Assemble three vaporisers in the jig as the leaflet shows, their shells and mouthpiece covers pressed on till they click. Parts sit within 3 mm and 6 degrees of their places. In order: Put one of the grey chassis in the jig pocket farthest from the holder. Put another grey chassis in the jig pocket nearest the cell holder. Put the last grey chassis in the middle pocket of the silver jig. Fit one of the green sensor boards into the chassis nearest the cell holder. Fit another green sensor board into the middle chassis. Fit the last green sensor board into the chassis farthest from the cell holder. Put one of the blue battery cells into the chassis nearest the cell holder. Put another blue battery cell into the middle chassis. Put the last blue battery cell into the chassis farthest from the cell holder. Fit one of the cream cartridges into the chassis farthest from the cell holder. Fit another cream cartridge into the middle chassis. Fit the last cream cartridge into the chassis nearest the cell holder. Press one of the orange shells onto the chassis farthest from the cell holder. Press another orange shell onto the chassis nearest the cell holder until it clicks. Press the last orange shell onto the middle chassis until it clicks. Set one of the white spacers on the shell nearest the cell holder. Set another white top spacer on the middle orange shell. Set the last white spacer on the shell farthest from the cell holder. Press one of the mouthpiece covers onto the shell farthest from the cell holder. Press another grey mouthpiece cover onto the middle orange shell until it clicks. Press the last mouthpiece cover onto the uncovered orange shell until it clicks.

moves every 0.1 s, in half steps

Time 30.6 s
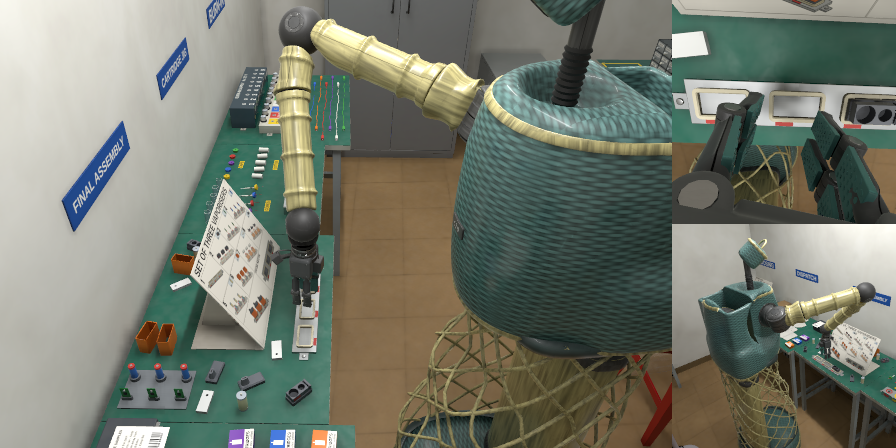C537 R475757508499600500523500597050e475607587

R499494415500462500500
R500494416500462500500
R500494416499462498500
R498496417499462498500e469494411
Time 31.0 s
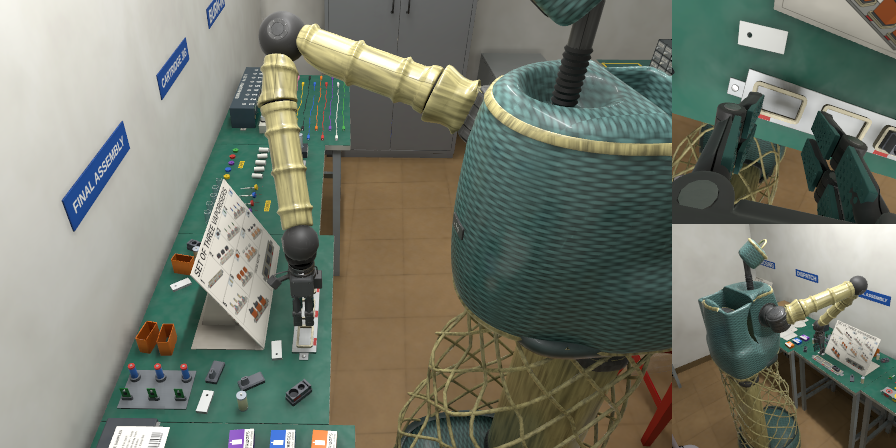C537 R475755490500600501493499600050e465604566

R497498415498462501500
R500500416498462501500
R499502415500462500500
R500504416500462500500
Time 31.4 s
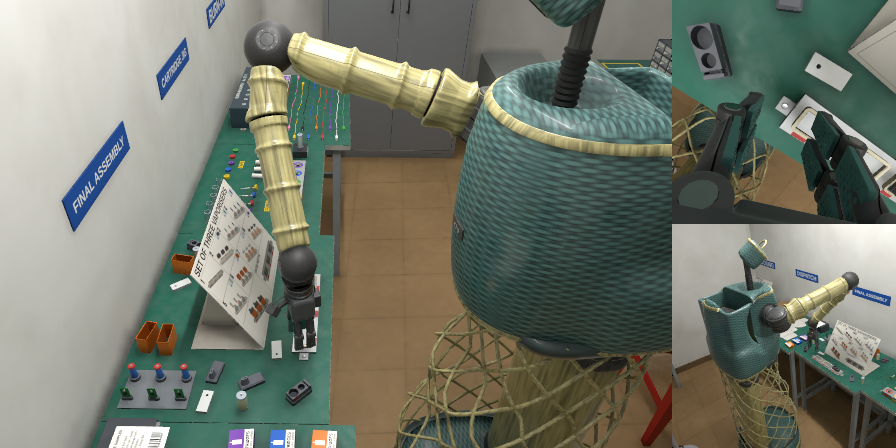C537 R474756474500600500468500595050e459603545

R499506415498462501500e485506418
R498508417498462501500e488512421
R498514423500464500500e490514425
R499518427500466500500
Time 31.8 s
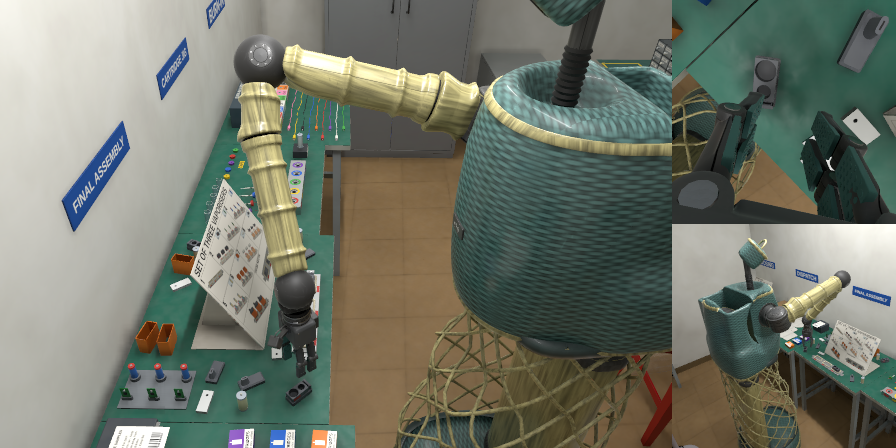C537 R474758456500600500443500582050e456605526

R501524442498474501500
R499528460498482501500
R499528481
R500526494500498500500
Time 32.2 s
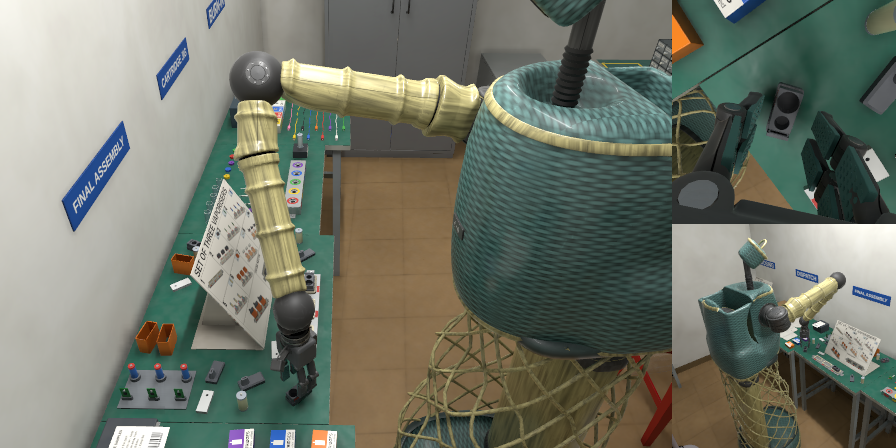C537 R474764446500600500431500573050e455610516

R502516499
hold
R500498500
hold
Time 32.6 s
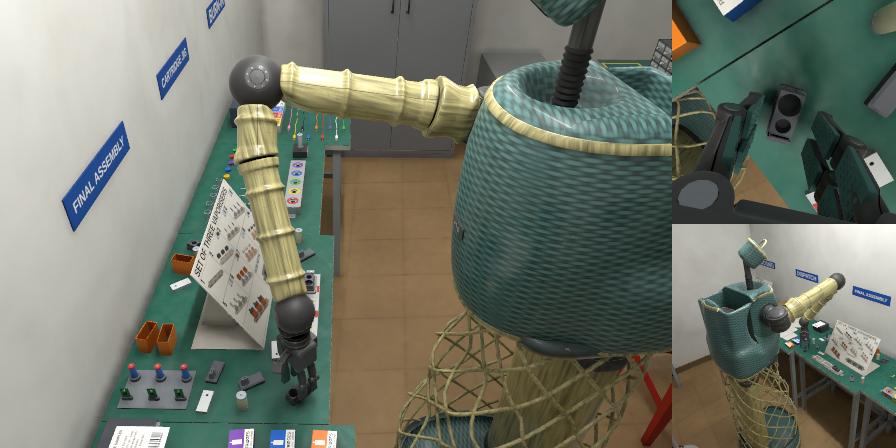C537 R474766446500600500431500573050e455611515

hold
hold
R499520498
R497536499e495534493
R499532498e494530502
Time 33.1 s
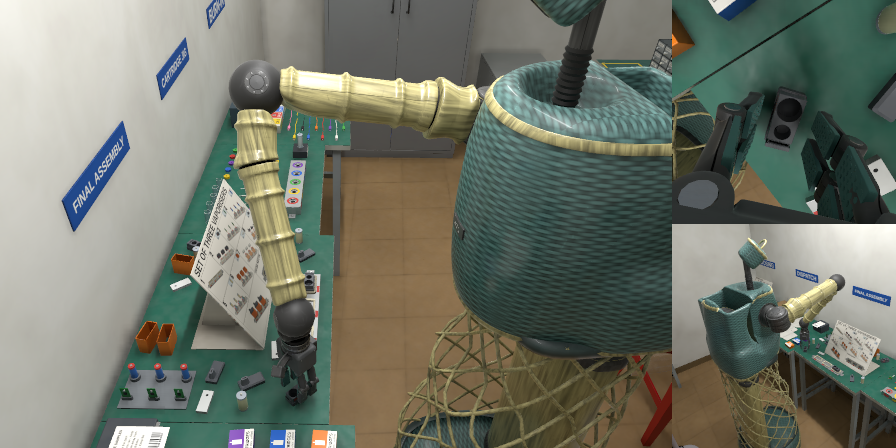C537 R474770446500600500431500573050e454615514

R500516500e497516503
Re499502498
hold
hold
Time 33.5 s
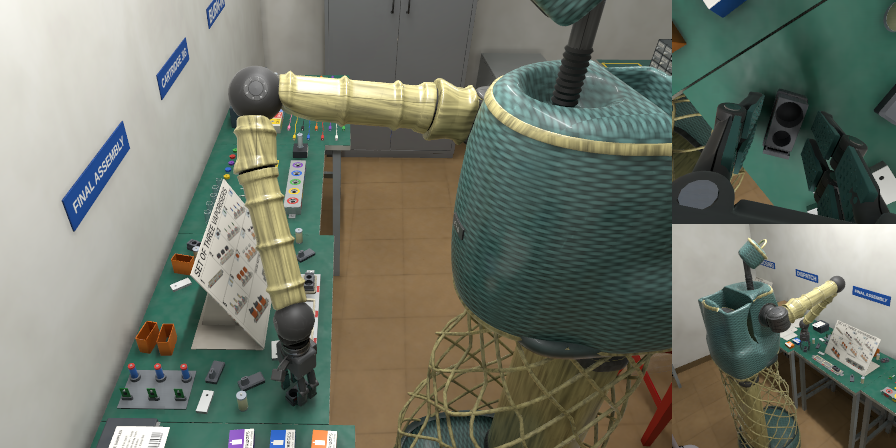C537 R474771446500600500431500573050e454617514

R500500500500500500469
R500500500
hold
hold
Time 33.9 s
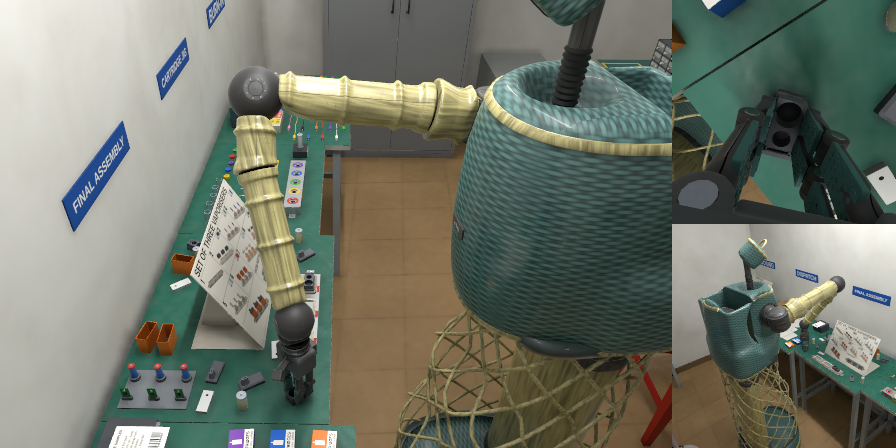C537 R473771446500600500431500573026e454617514

hold
hold
R501496502500498500500
R500480511500490500490
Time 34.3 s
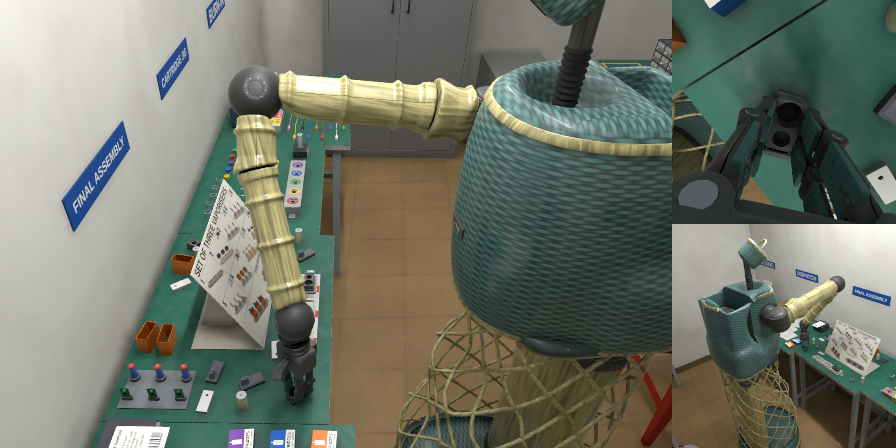C537 R474771447500600500430500571026e454617514

R500462522500482500500
R501452540500474500500
R503452557500468500500e511442545
R505456567499464498500e513444551
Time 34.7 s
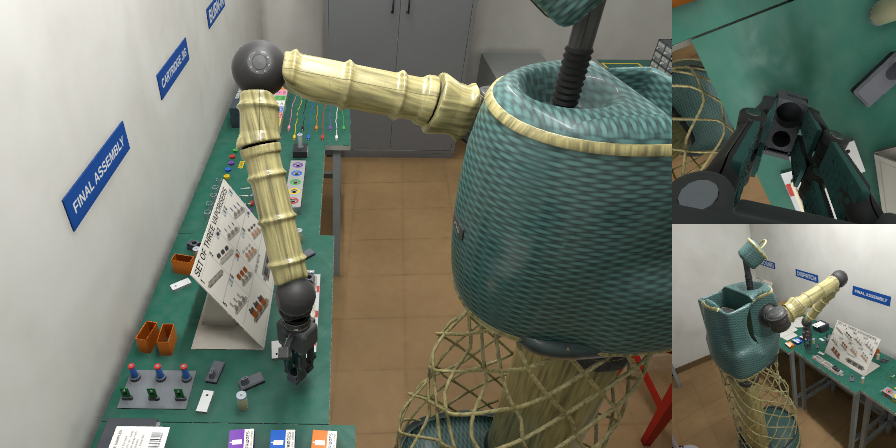C537 R474761456499600499417500555026e456606520

R503462574501462497500e515446550
R503470574502462499500
R503480578500464500500
R503492580500464500500
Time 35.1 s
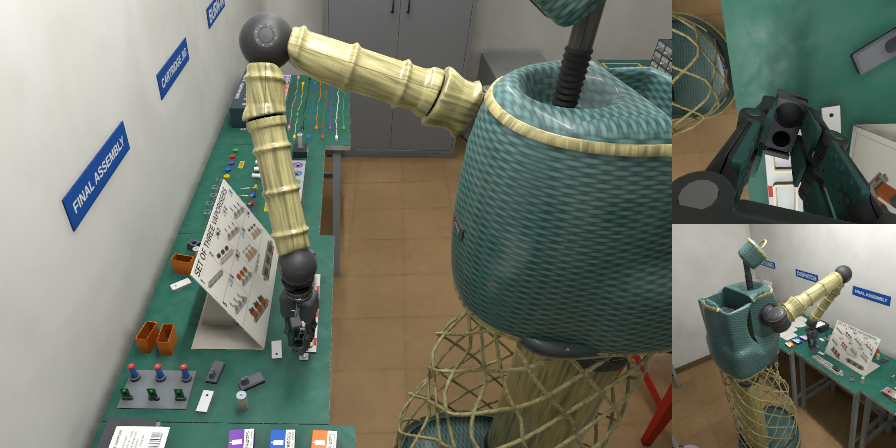C537 R475755471500600499405500533026e460595531

R503504580502464499500
R502518572502466499500
R502528559500470500500
R503536542501478502500
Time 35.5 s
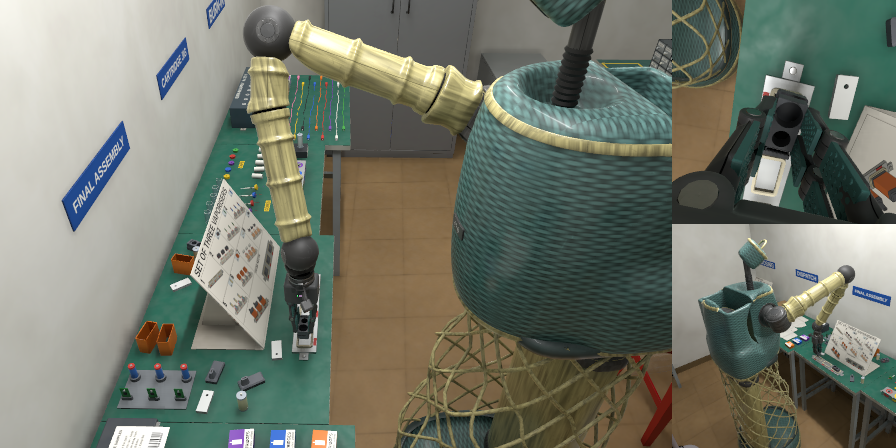C537 R475760488500600499400500505026e461593538

R501536525501486502500
R501532513
R501524502
R501512497
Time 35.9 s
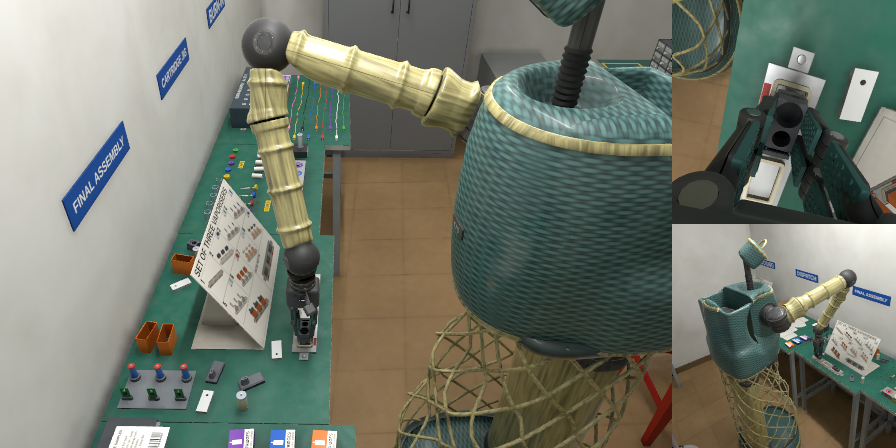C537 R475766490500600500400500501026e459600540

hold
hold
hold
R499502498
R499504498
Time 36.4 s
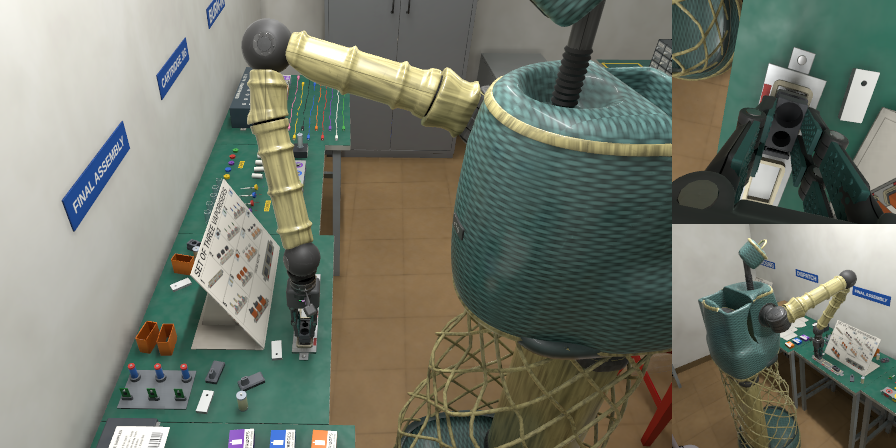C537 R475767490500600500400500501026e459601540

R499506498
R499508498
R500510500
R500510500
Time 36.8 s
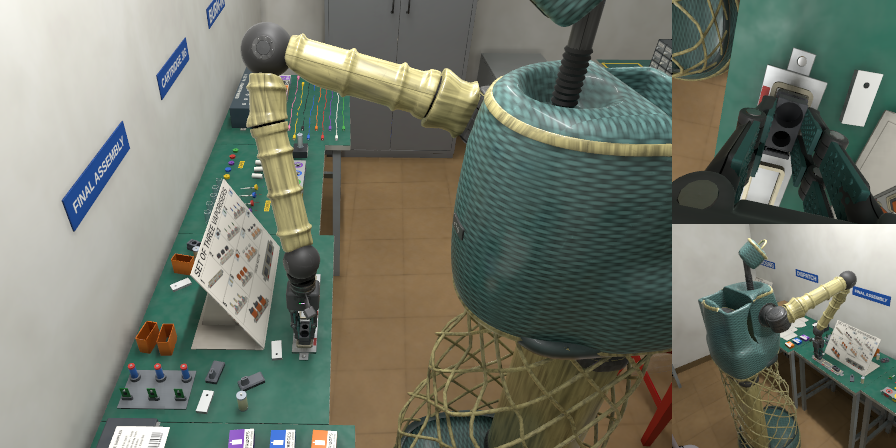C537 R475768490500600500400500501026e458603540

R500510500
R502510499
R502506499
hold
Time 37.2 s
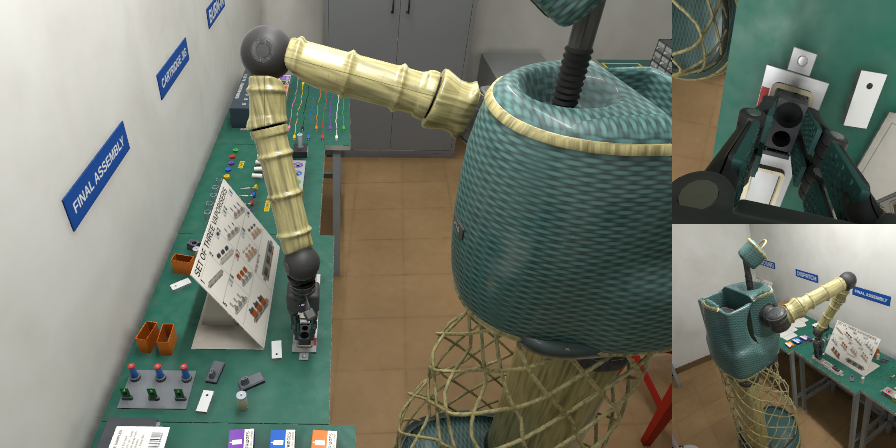C537 R475770490500600500400500501026e458604540

hold
R500500500
hold
hold
hold
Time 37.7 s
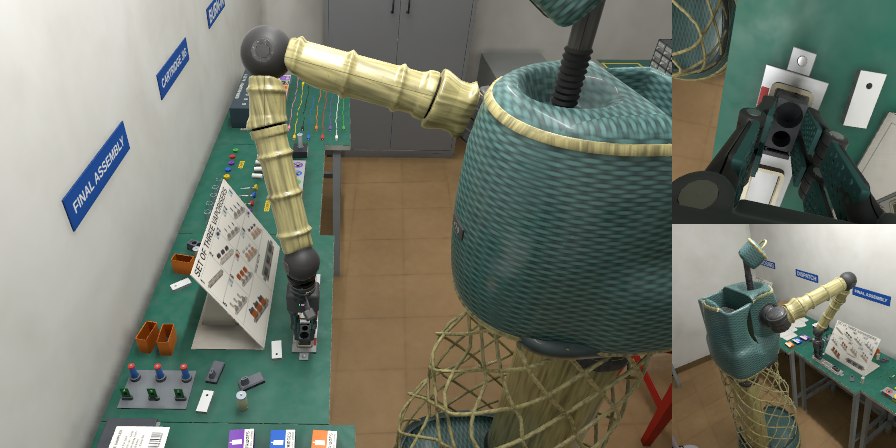C537 R475770490500600500400500501026e458604540

R500500500500500500512
hold
hold
hold
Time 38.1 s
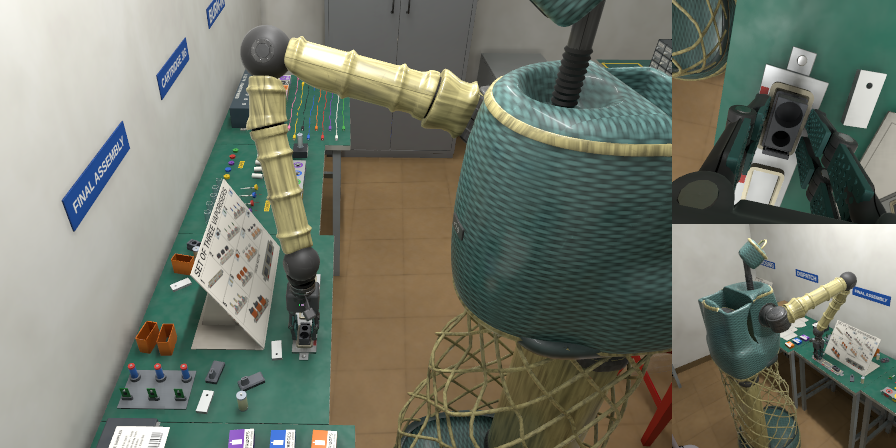C537 R475770490500600500400500501038e458604540

R500492500
R500474500500498500500
R494454507500496500500
R482438520500492500500
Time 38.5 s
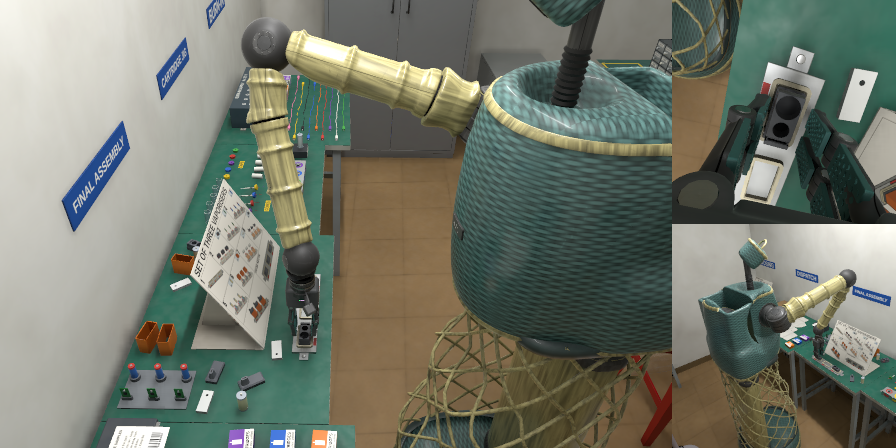C537 R475764491500600500400500500038e460598540

R470426533502486499512
R461420543502484499500
R456422547500484500500
R457432545500486500500e544408453
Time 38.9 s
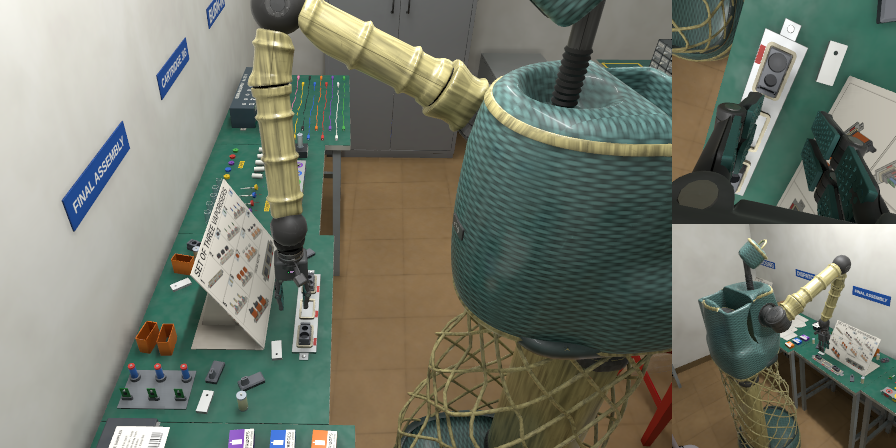C537 R468750498500600500400500490050e468575532

R458440542502488499500e537436507
R455440543502486499500e536456576
R450434554500484500500e542462608
R446430560500482500500e547470621
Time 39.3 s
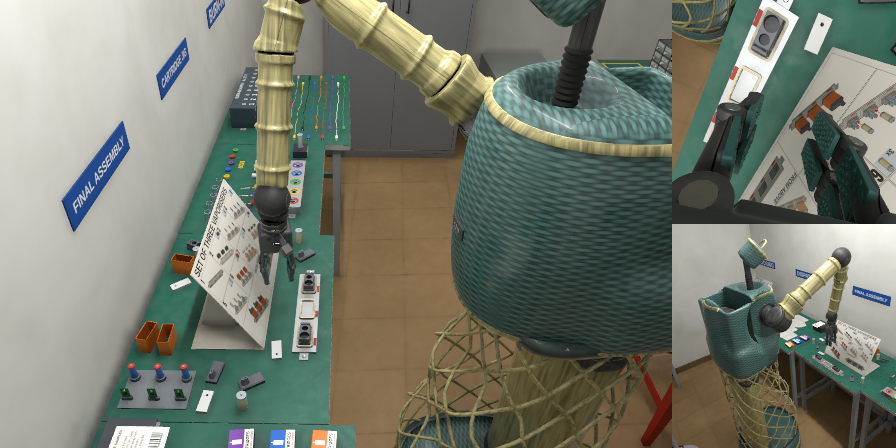C537 R457734510500600500402500478050e477563544

R445430558502482499500e552484632
R442432555502482499500e553498630
R438434556500482500500e551504615
R435438560500482500500
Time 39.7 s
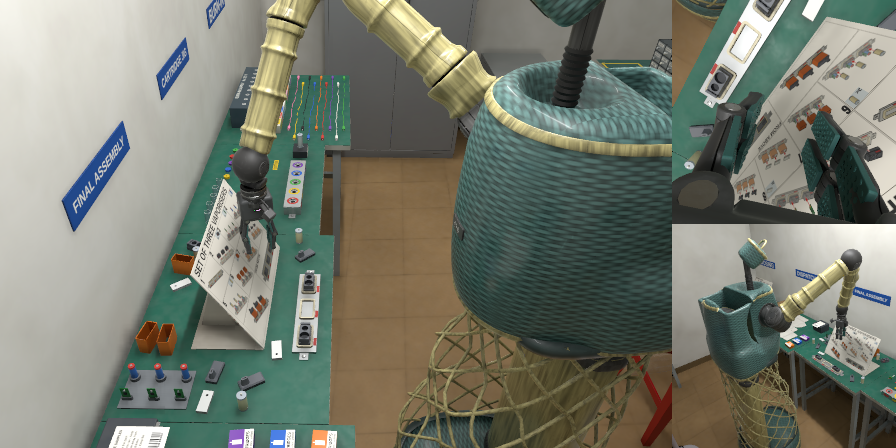C537 R446720521500600500406500467050e489561572

R435440560500482500500
R433444558500482500500
R429448560500484500500
R425456561503484501500
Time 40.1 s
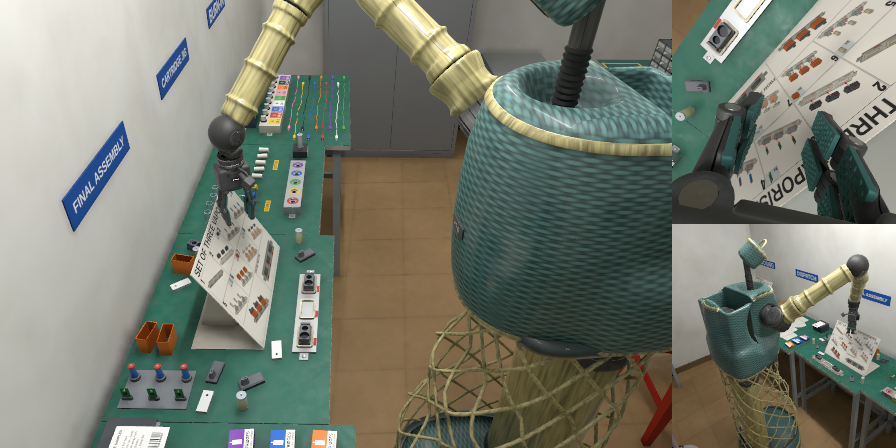C537 R430706536500600499412500453050e497564589

R423462562503482501500
R421472561500482500500e501536536
R418484564500482500500e493544531
R419498566501484502500e484546519
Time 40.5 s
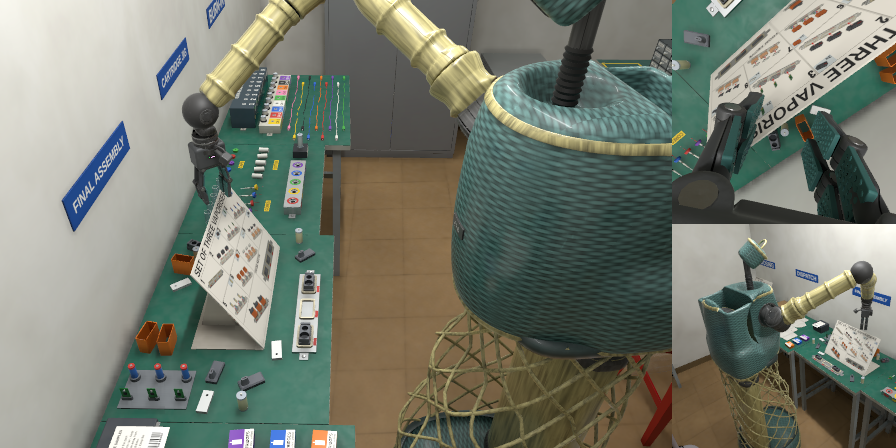C537 R415700549501600499418500443050e498572596

R418514564501484502500
R423532562501482502500
R432550561501482502500
R443566557501484502500
